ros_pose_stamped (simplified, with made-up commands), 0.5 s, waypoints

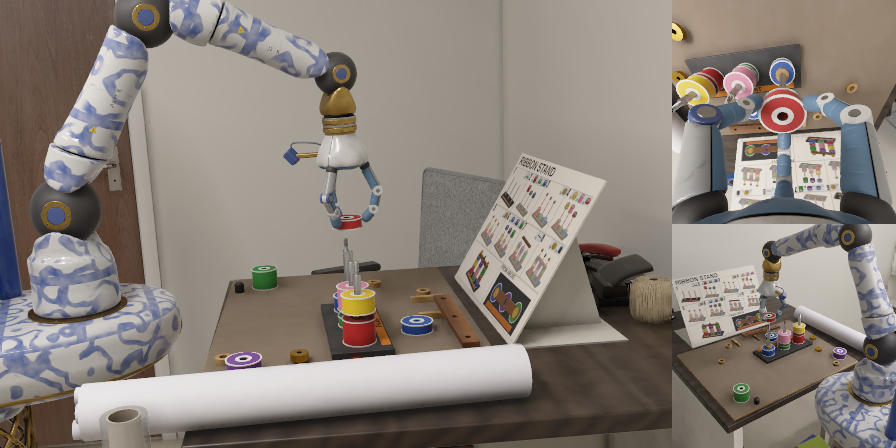R 529 -57 198, 4 1 -100, 79 61 3, 50, tips 0 -35 146, 28 16 146, -28 17 146. Base. Camera 68 -1286 449, 33 92 -20, 94 -35 -5
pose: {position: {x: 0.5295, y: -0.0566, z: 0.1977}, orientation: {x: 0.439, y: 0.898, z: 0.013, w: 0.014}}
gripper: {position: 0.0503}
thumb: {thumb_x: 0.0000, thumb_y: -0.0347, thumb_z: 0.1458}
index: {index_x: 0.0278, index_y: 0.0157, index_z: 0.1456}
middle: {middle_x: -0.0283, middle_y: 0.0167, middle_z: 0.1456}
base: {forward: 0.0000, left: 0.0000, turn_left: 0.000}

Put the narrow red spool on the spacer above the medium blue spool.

pose: {position: {x: 0.5257, y: -0.0538, z: 0.1487}, orientation: {x: 0.430, y: 0.903, z: 0.011, w: 0.015}}
gripper: {position: 0.0358}
thumb: {thumb_x: 0.0000, thumb_y: -0.0249, thumb_z: 0.1433}
index: {index_x: 0.0155, index_y: 0.0086, index_z: 0.1414}
middle: {middle_x: -0.0159, middle_y: 0.0084, middle_z: 0.1413}
base: {forward: 0.0001, left: 0.0001, turn_left: 0.000}
